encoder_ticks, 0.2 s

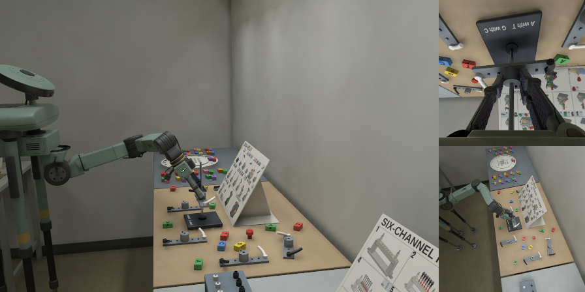R joints -16 103 80 86 107 88 114, 845 -267 983, 53 -3 -85, 6 100 0, 31. Torso joints 615. Base. Camera 741 -1769 1478, 12 97 -20, 99 -13 -2
1861,3220,2963,3025,3266,3044,3342,31,615,0,0,2048

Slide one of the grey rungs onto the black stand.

1856,3198,2988,3045,3285,3024,3323,1,615,0,0,2048
